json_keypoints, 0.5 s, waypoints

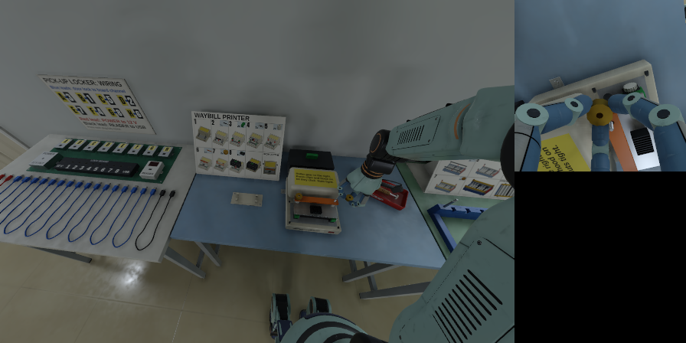R 398 -90 146, 0 -1 -100, -64 77 -1, 20, tips 0 -18 147, 15 9 147, -16 9 146. Base. Camera 50 217 692, 63 6 -78, 9 -100 0
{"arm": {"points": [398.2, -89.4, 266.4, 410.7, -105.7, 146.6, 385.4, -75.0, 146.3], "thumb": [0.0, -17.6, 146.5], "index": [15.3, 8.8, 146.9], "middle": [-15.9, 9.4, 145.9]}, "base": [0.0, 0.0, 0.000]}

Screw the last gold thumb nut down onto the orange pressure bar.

{"arm": {"points": [400.4, -49.0, 265.8, 412.4, -53.8, 145.8, 388.1, -45.4, 145.8], "thumb": [0.0, -9.3, 143.1], "index": [4.7, 1.8, 140.7], "middle": [-5.9, 3.3, 140.9]}, "base": [-0.6, -0.3, 0.000]}
